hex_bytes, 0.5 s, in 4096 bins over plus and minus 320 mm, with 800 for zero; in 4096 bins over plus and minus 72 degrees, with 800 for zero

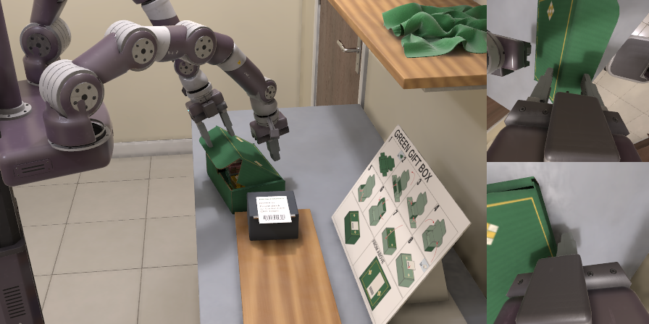R 76 829 1530, 17 97 15, 91 -22 35, 0. L -78 745 1485, 33 94 -2, -88 30 -37, 56. Base. Camera 1768, -1 49 87, 100 2 0

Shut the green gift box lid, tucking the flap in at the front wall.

7FE7A08108027FB80DFFF7E67CE8C28097FC81266F800800800
